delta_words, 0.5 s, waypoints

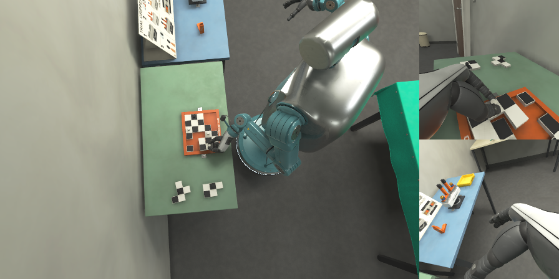R 368 1153 902, -77 59 -22, 1 35 94, 96, tips 15 -12 123, 21 106 124, 4 106 125. L -14 1347 270, -72 69 4, 4 -1 100, 2, tips 15 -33 125, 16 -56 125, 6 -44 67. Base. Camera 1399, -1 98 22, 100 1 0

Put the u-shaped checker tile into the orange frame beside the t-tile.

R right 0 L left 1 down 4 near 1 tipaway 3 cw 4 tipright 1 close 2t501494499i501505499m500500500 B500500500
